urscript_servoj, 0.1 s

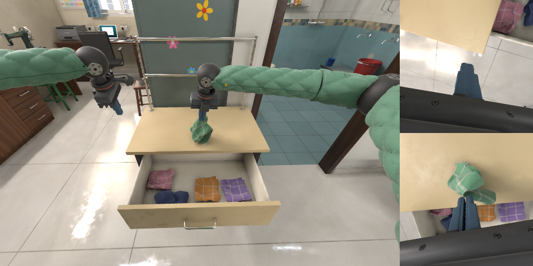R joints 92 33 -91 108 -97 80 -110, 758 -4 950, 19 11 -98, 11 -99 -9, 2. L joints 116 63 -111 120 88 -78 -32, 707 328 1013, 24 1 -97, -97 -3 -24, 0. Torso joints 593. Base. Head 0 39. Camera 148 3 1362, 77 0 -64, 0 -100 0
servoj([1.6144, 0.5706, -1.5914, 1.8839, -1.7001, 1.4001, -1.9122]) # right
rq_move(251) # right
servoj([2.0204, 1.0978, -1.9439, 2.0922, 1.5437, -1.3618, -0.5577]) # left
rq_move(255) # left
set_torso([0.593])
set_base([0.000, 0.000, 0.0000])
set_head([0.0016, 0.6804])

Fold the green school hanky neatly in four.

servoj([1.6137, 0.5707, -1.5885, 1.8900, -1.7001, 1.3999, -1.9012]) # right
rq_move(244) # right
servoj([2.0192, 1.0974, -1.9446, 2.0924, 1.5425, -1.3607, -0.5572]) # left
set_base([0.000, 0.000, 0.0001])
